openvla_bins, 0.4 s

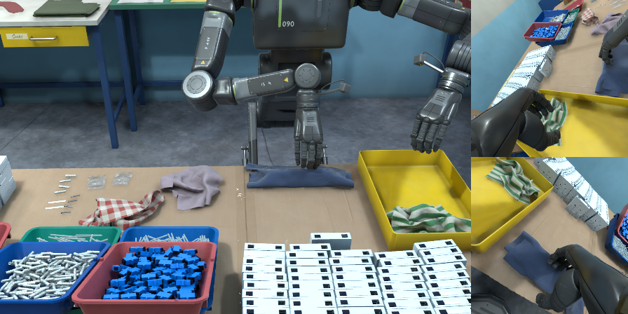R 213 -3 1400, 0 74 67, 2 67 -74, 59, tips 15 10 124, 21 84 125, 4 84 125, -13 85 122, -28 87 109. L 466 -37 1237, 1 84 54, 69 -39 60, 36, tips 15 -21 124, 21 -72 126, 4 -72 125, -12 -72 122, -28 -74 110. Base. Camera 808, -1 -85 -53

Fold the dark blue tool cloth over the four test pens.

128 129 129 128 128 128 158 128 128 128 128 128 128 128 128 128 128 128 128 128 128 128 128 128 128 128 128 128 94 128 128 128 128 128 128 128 128 128 128 128 128 128 128 128 128 128 128
